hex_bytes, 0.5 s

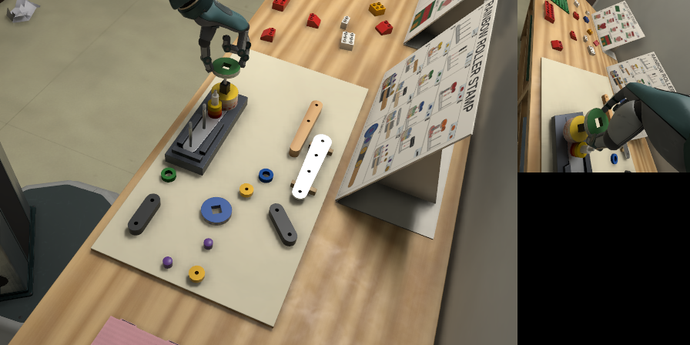R -2 630 777, 5 99 -16, 95 0 32, 34, tips 15 13 124, 15 78 126, 7 45 62. Base. Camera 763, 7 78 63, 100 -10 0

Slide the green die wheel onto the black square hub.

80B7FC8778047FA808D00800800800800800800800800800800800800
